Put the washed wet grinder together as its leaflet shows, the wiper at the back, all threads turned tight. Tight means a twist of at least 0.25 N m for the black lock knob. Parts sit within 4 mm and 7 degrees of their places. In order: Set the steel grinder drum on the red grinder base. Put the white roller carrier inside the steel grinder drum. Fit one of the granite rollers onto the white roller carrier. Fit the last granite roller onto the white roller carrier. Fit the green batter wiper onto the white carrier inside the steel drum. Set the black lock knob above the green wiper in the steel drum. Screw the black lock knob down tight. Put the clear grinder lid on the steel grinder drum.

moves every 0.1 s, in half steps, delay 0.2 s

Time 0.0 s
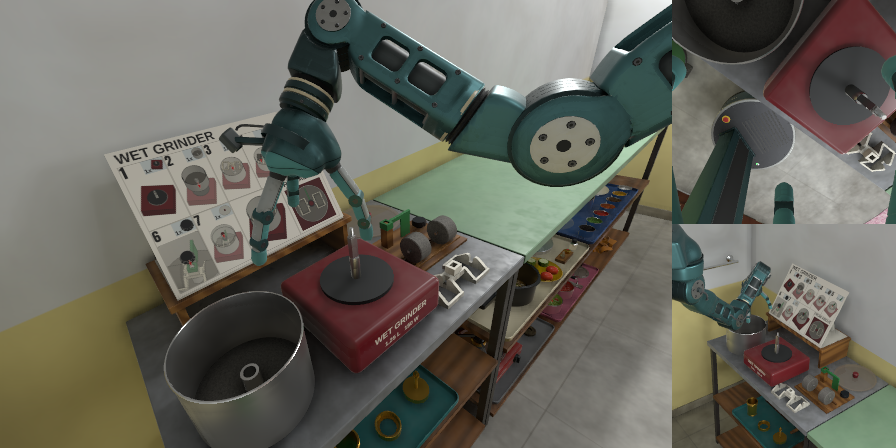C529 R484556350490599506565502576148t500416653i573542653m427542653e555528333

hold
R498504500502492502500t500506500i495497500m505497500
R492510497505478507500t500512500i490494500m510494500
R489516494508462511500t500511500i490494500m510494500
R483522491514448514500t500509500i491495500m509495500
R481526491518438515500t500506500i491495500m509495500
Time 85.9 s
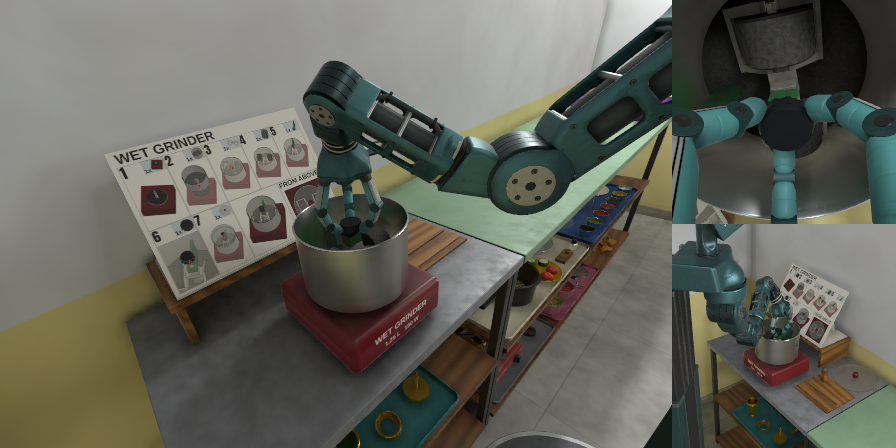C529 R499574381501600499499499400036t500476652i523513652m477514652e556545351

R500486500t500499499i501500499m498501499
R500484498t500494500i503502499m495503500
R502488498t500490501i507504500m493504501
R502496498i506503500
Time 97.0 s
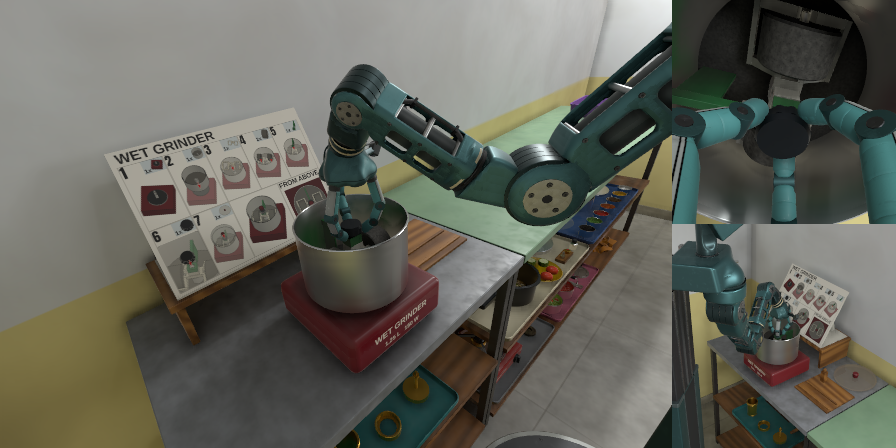C529 R500576382500600500530500405033t500478651i518510652m472516652e561549351

R493498503502558500500
R493496503502556500500
R493496505502536500500
R493496507500516500500
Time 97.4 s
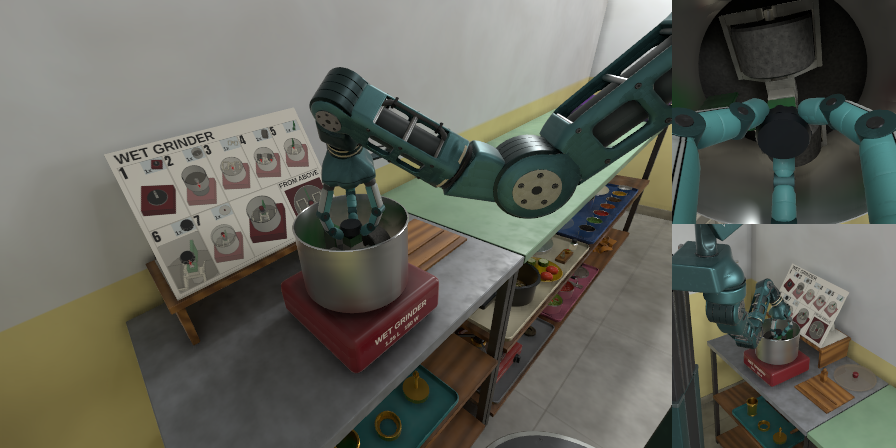C529 R500576381500600500489500401033t500478651i518511652m472516652e556545351

R493496507i462479469m542477471
Ri461479469m542477471
R498502502500500500500i461479469m542477471
Ri461480468m542477470
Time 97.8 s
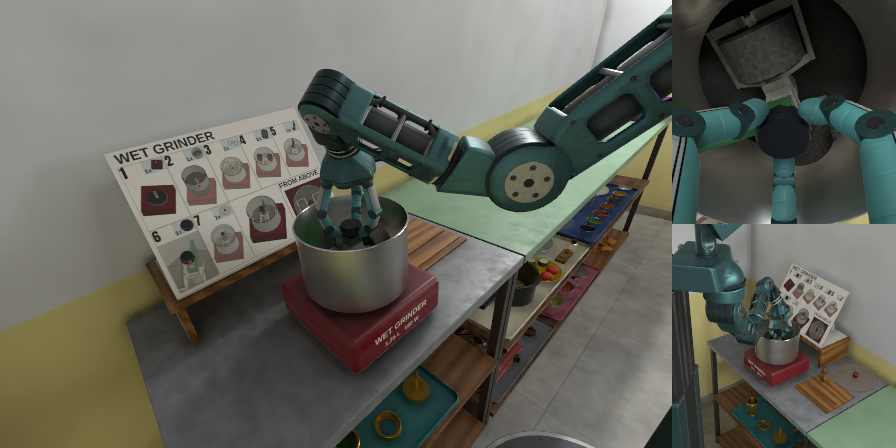C529 R500576381501600499478499402033t500478651i518511652m472516652e555544351

Ri461480469m543478471
Ri461480469m543478471
R500500500i461480469m543478471
Ri461480469m543478471
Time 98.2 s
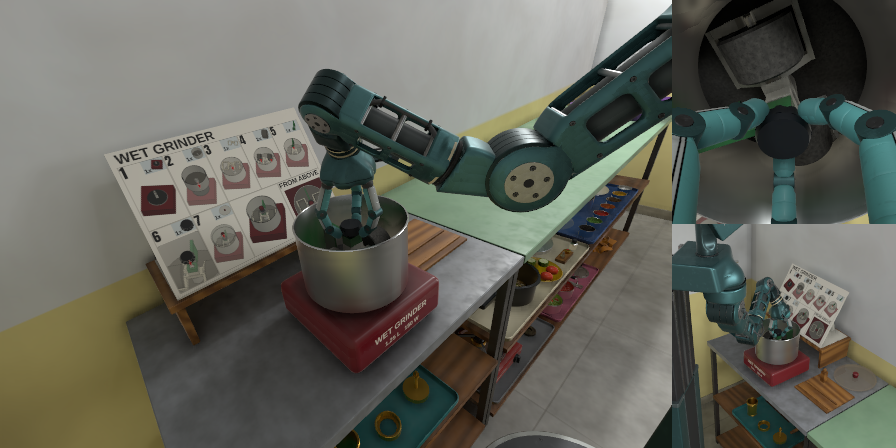C529 R500576381500600499478499402033t500478651i518510652m472516652e555544351

Ri461480469m543478470
Ri461480469m543478470
Rt500529483i463481471m541479472
Rt500515493i480490489m522489490
Rt500499500i500500501m501500500
Ri501500500m499500500
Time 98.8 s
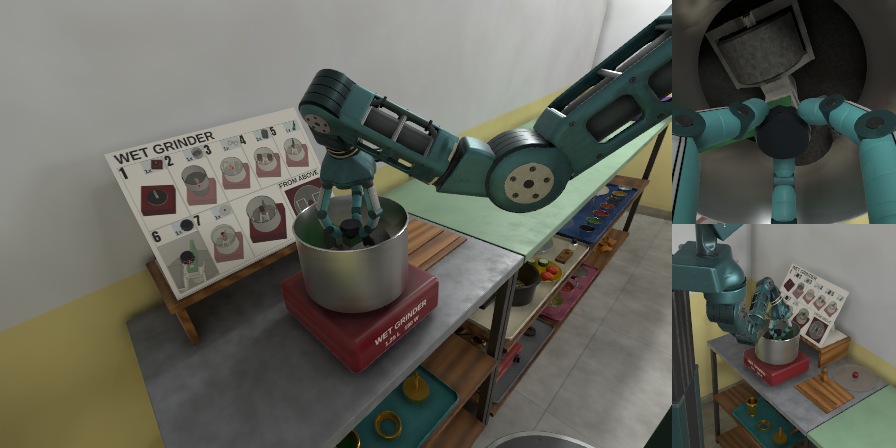C529 R500576381500600499478499402037t500476652i519511653m471517652e556544351

Rt500499500i501501500m499500500
Rt500499499i501501499m499501500
Rt500498500i502501500m498501500
Rt500491501i510506500m495503500
Ri510506500
R500500500i507504500m498501500
Ri502501500m502499500
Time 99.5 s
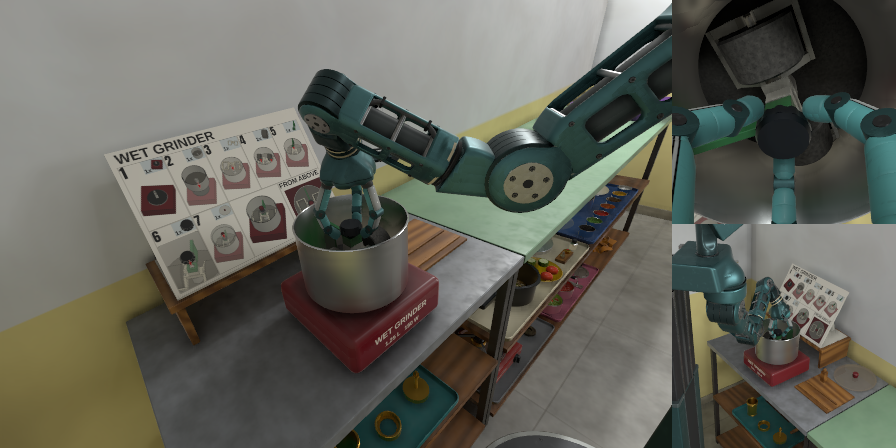C529 R500576381501600499478499402048t500470652i526515652m467519652e556544351

R498498502502472500500m503498500
R493496505502428502500m504498500
R495498505500396500500
R499498504500386500500m502499500
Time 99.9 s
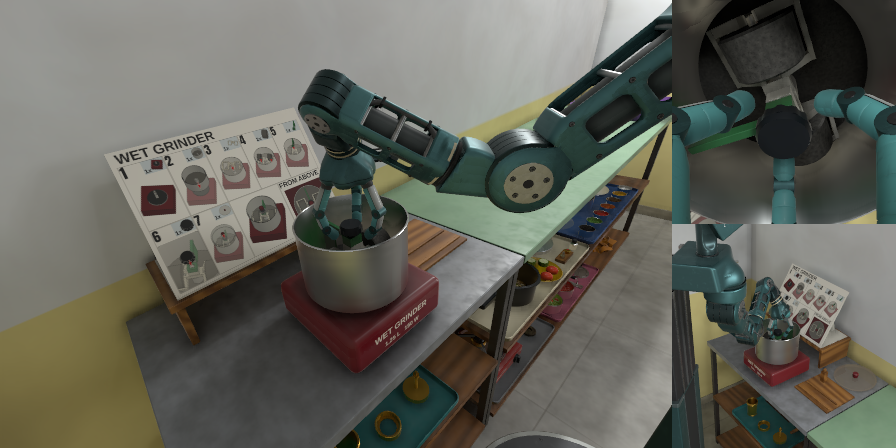C529 R500576381501600500491500400054t500466652i530517652m468519652e558546351

R502500500500384500500
R502500500500386502500
R500500502500414502500
R500498502500458502500
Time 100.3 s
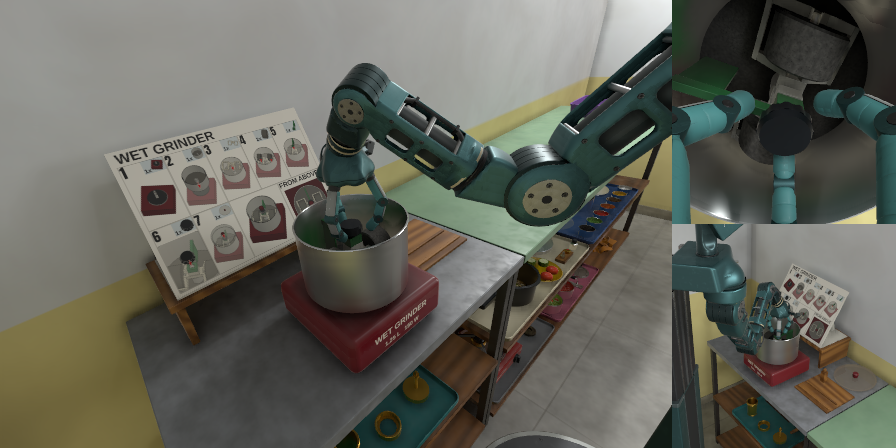C529 R499576381501600500565500424052t500466652i530517652m470517652e566552353

R500500500500488500500
hold
hold
hold
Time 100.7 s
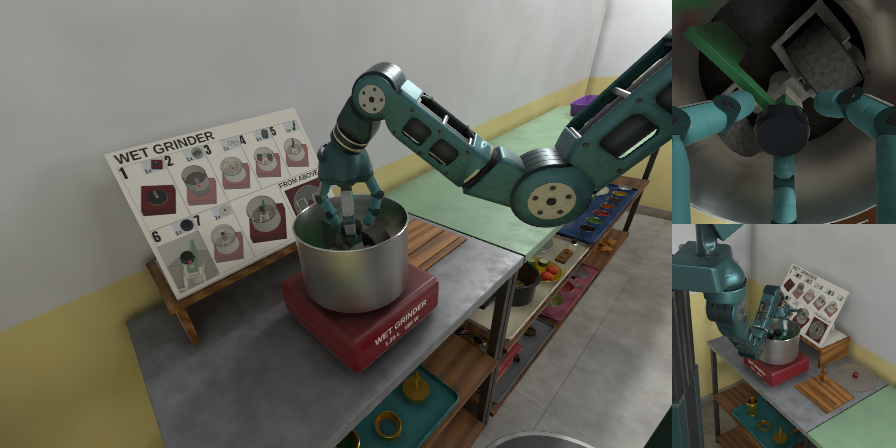C529 R499576382500600500585500447052t500466652i530517652m470517652e567553354

Rt500505500i496498500m504498500
hold
Rt500505500i496498500m504498500
Rt500505500i496498500m499500500
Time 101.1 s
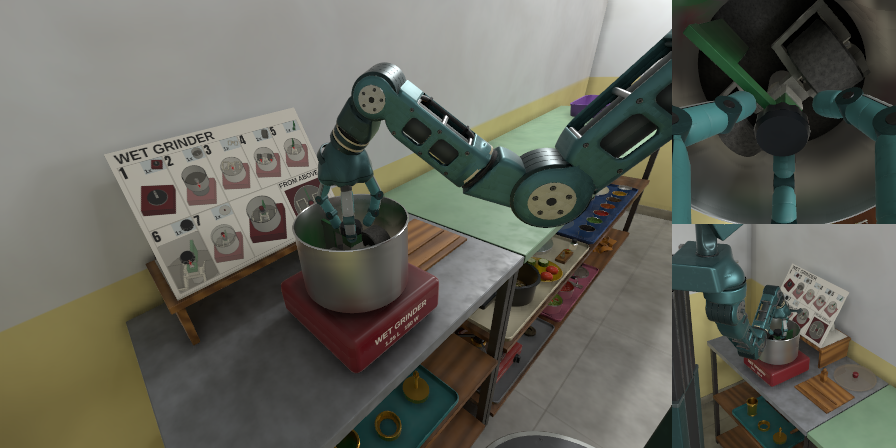C529 R499576382500600500584500446046t500470652i527516652m472516653e567553354

Rt500505500i496498500
Rt500505500i496498500
Rt500499500i496498500
Ri496498500
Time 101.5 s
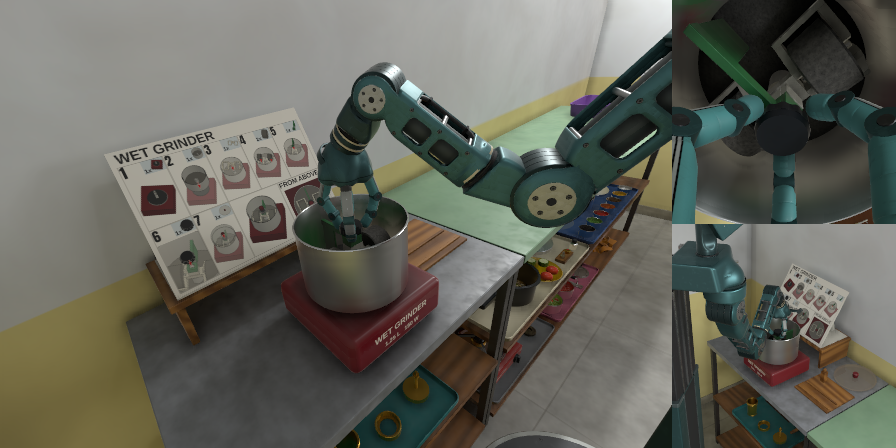C529 R499576382500600500584500446040t500474653i523513652m471517653e567553354

Ri496498500
Ri496498500
Rt500508497i491495496m510494497
Rt500517493i482489489m520488491
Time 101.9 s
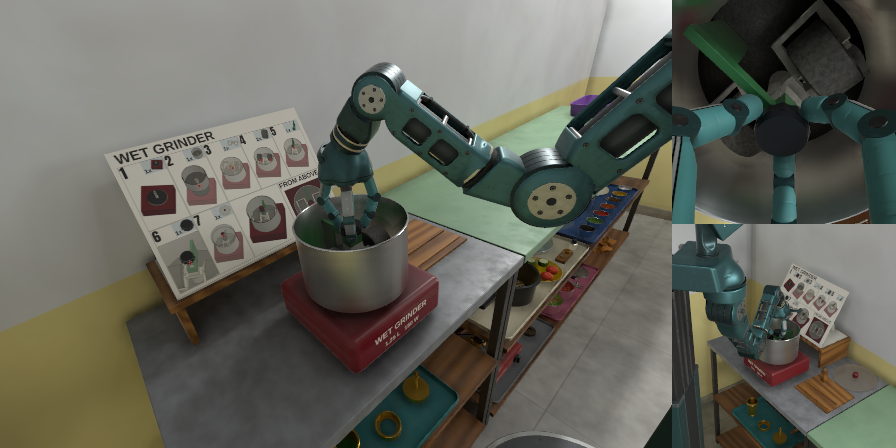C529 R499576382500600500584500446039t500473653i520511653m471517653e567553354

Rt500517493i481489488m521488490
Rt500519492i478487486m525486488
R500498498500516500500t500521490i474485483m528484485
R500498498500538500500t500524488i471483480m532482482
R498498498500554500500t500523488i473484481m531482483
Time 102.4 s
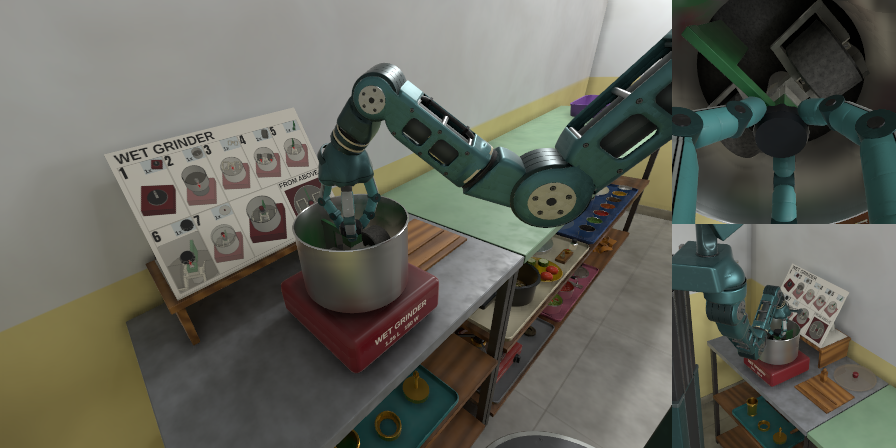C529 R499576382500600500584500446034t500476652i518510651m473516652e567553354

R498498500500558500500t500526487i470483478m534481480
R498498500500560500500t500528484i466481474m538479476
R496498499500560500500t500531482i463479470m541477472
R496498501502560500500
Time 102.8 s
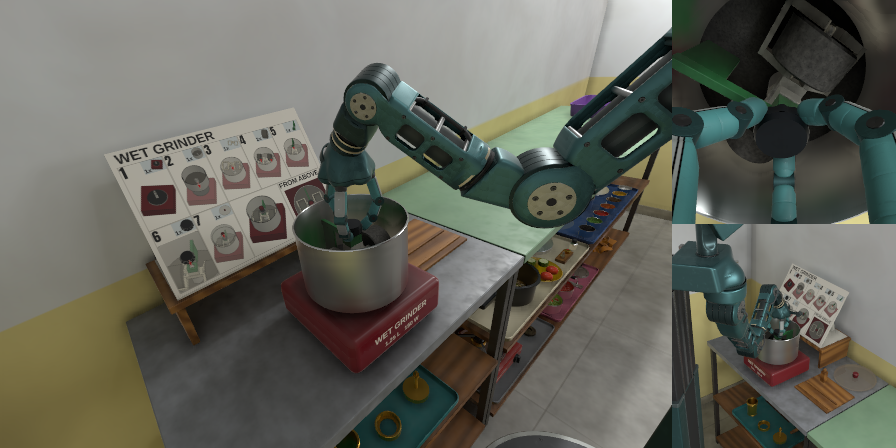C529 R500576382500600500559500419033t500477651i517510651m473516652e564552352

R494498501502560500500i464480470
R494498501502560500500i464480470
R493498503500562500500
R491498505500562500500
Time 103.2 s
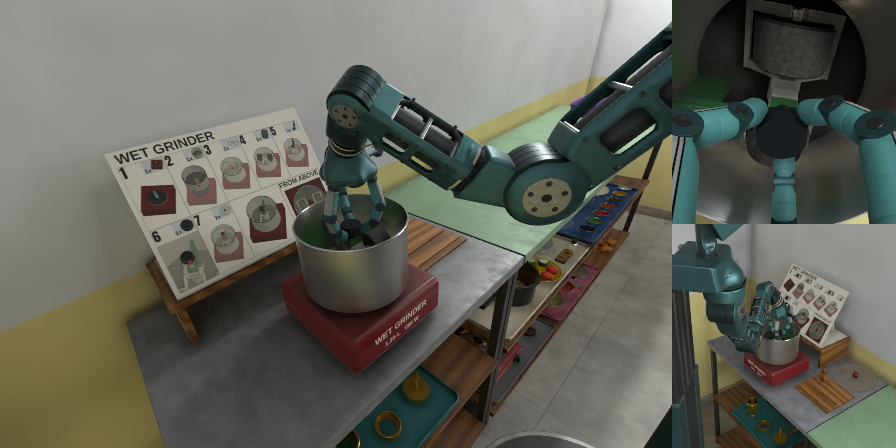C529 R500576381500600500522500402033t500477651i517510651m473516652e560548351

R491498505502560500500
R491496507502546500500
hold
hold
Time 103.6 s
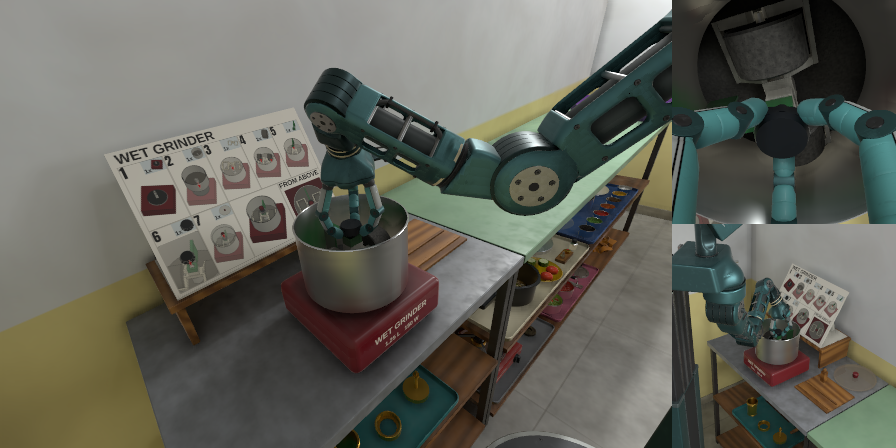C529 R500576381501600500481500402033t500477651i517510651m473516652e555544351

R492496509502504502500i463480470m541477471
hold
R498502502500500500500i463480470m541478471
Ri463480470m541478471
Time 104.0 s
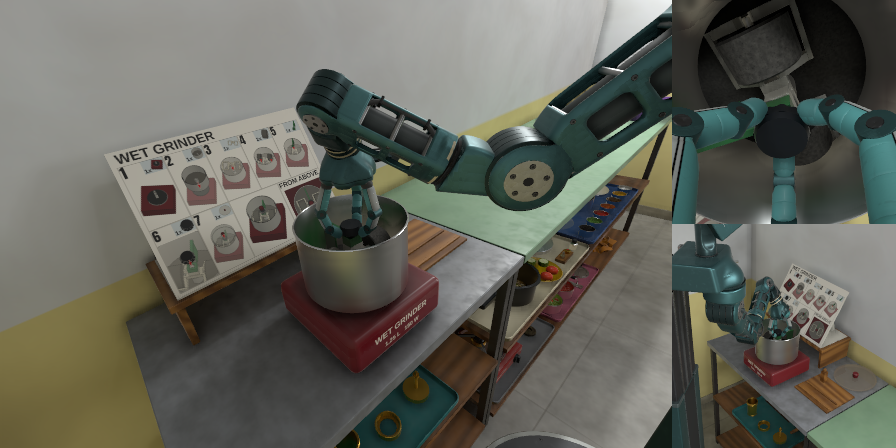C529 R500576380500600500476500403033t500477651i517510651m473516652e555544351

Ri463481470m541478471
Ri464481471m541478472
Ri463481471m541478472
R498500500500500500500i463481471m541478472
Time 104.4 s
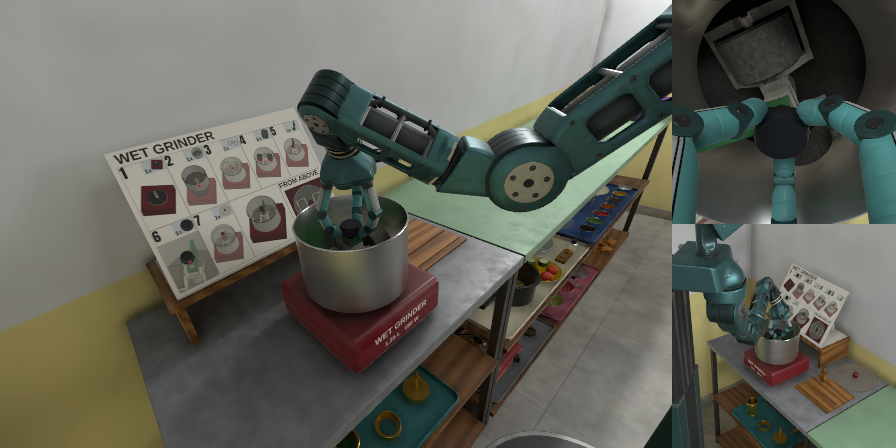C529 R500576380501600499477500403033t500477651i517510651m473516652e555544351

Ri463481471m541478471
Ri464481471m541478471
Ri464481471m542478471
Rt500521490i474487484m530484485
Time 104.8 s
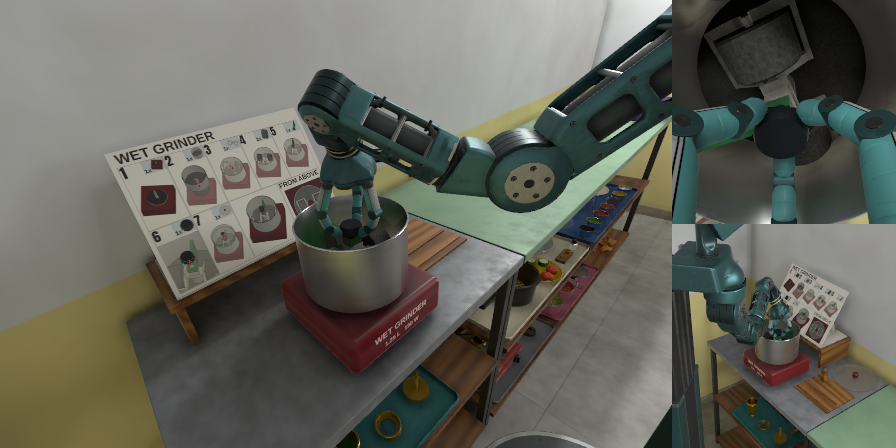C529 R500576380500600499477500403033t500477651i517510651m473516652e555544351

Rt500505498i493497497m508496498
Rt500499500i501500500m499500500
Rt500499500
Rt500499500i501500500m499501500
R500502500t500499500i501501500m498501500
Rt500494500i507504500m495503500
Rt500492500i511506500m495503500
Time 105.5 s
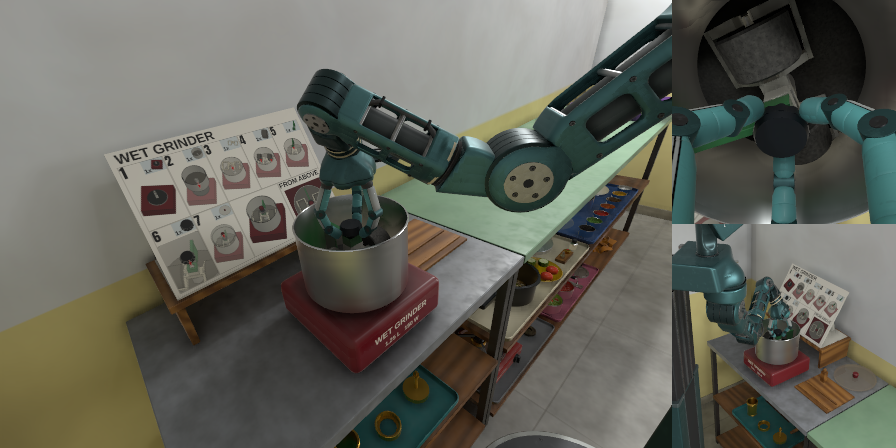C529 R500576380500600499477500403039t500474652i520512652m471517652e555544351

Ri509505500m497502500
Rm501500500
R500498502500492500500m503498500
R497498506502462500500m504498500
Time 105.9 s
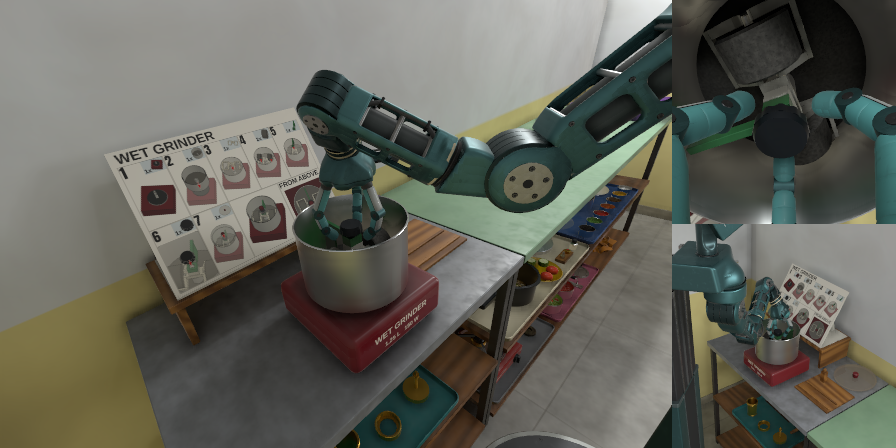C529 R500577380501600499477500403055t500466652i529517652m467519652e555544351

R494496509502432502500t500500501
R497498506500414502500
R499498504500412500500
R500500500500412500500
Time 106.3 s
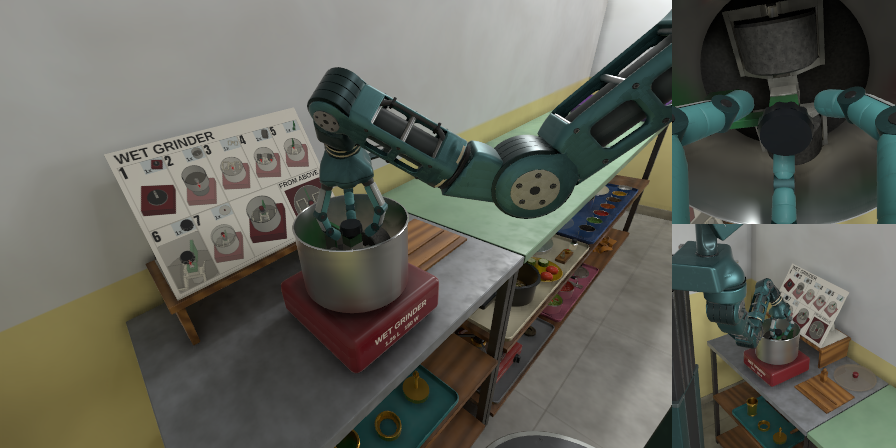C529 R499576381500600500517500401053t500466653i530517652m470517652e560548351

R500500500500412500500
R500500500500412500500
R502500500500422500500
R502500502500452502500
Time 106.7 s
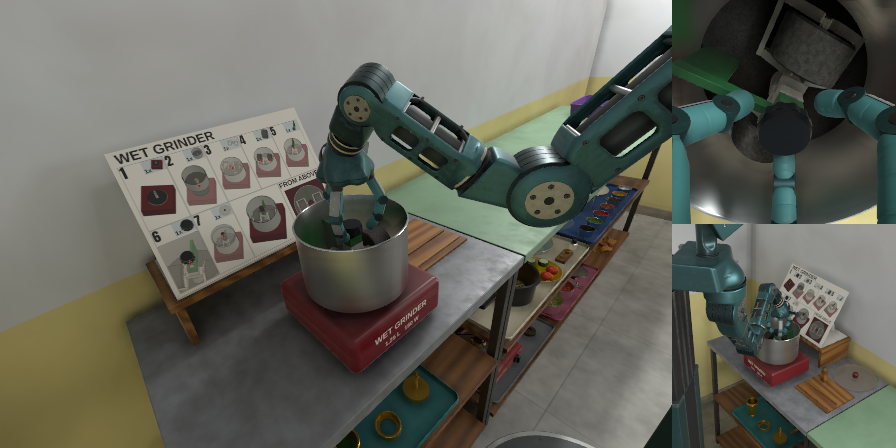C529 R499576381501600500571500430052t500466653i530517652m470517652e565552353

hold
R500500500
hold
Rt500505500i498499501m503498501
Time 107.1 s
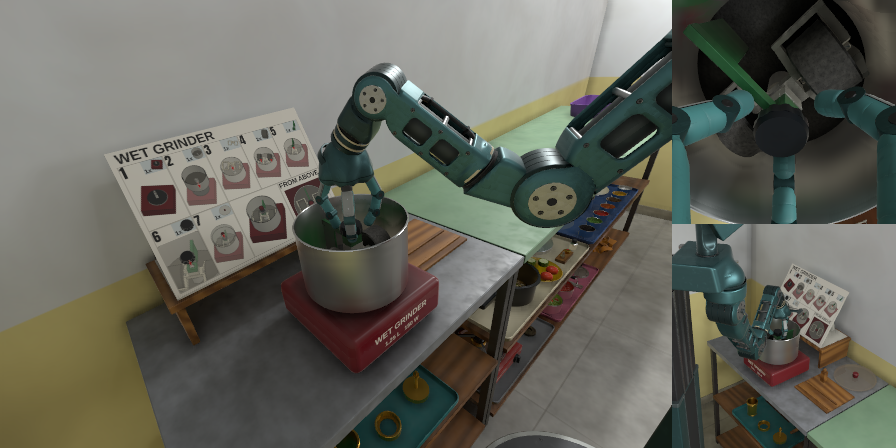C529 R499576382500600500585500447052t500466653i530517652m470517652e567553354

Rt500506500i497498501
Rt500506500i496498500m504498500
Rt500506500i495497500m501500500
Rt500506500i495497500
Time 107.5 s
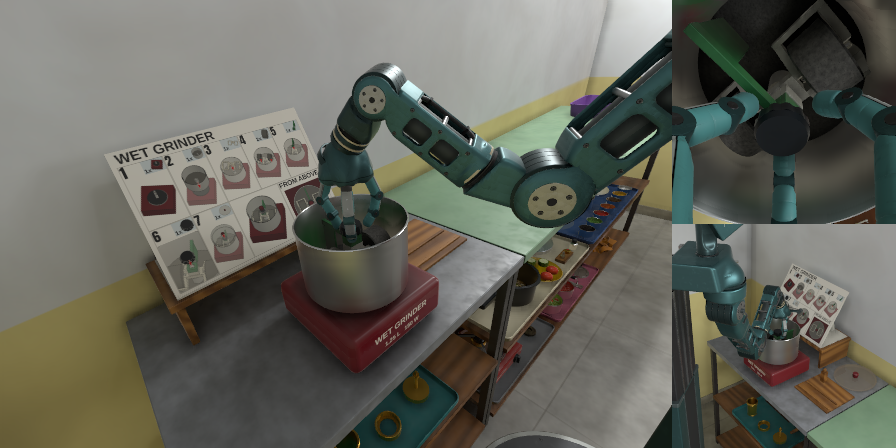C529 R499576382500600500584500446045t500471653i528516653m472516653e567553354

Rt500506500i496497500
Rt500500499i495497500
Rt500499499i495497500
Ri495497500
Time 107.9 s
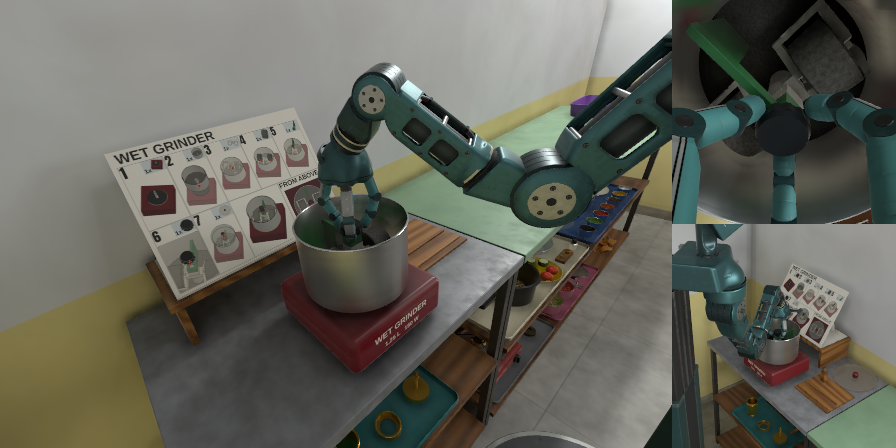C529 R499576382500600500584500446039t500475653i522513653m472516653e567553354

Rt500503499i497498499m504498499
Rt500518493i482489489m521488490
Rt500529485i468481476m535479478
R500498500500508500500t500534480i462478469m541476471
R500498500500528500500t500527485i469482477m534480479
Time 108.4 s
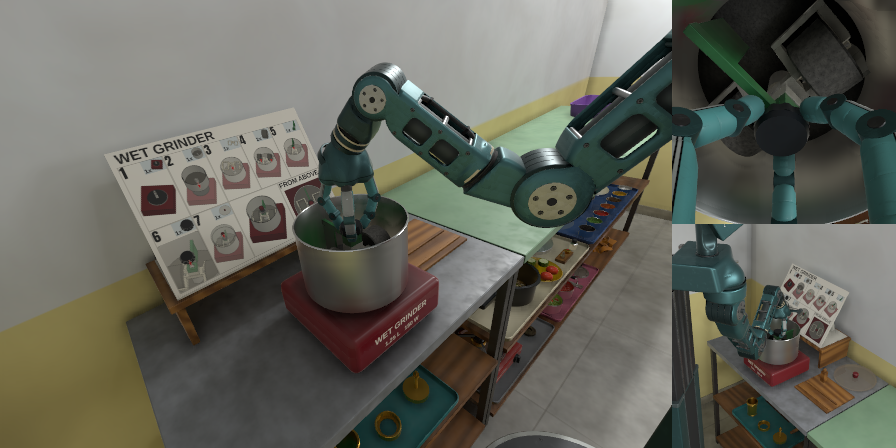C529 R499576382500600500584500446035t500475652i519511652m473515652e567553354

R500498500500548500500t500526486i470482478m533480480
R500498498500558500500t500529484i466480475m537478476
R498498500500560500500t500532481i463479470m540476471
R498498500500560500500t500533481m541476471
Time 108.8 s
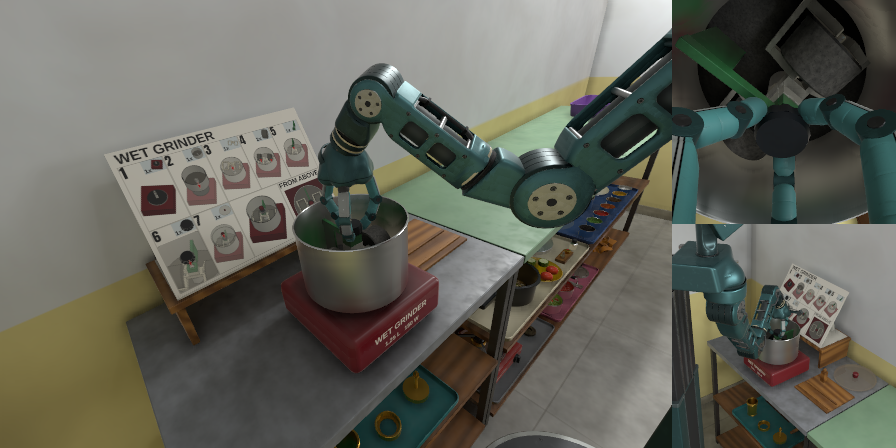C529 R499576382500600500570500429034t500476652i518510651m473515652e566552353

R496496499500562500500
R494496501502562500500t500532481
R494496501502562500500
R493496503502564500500
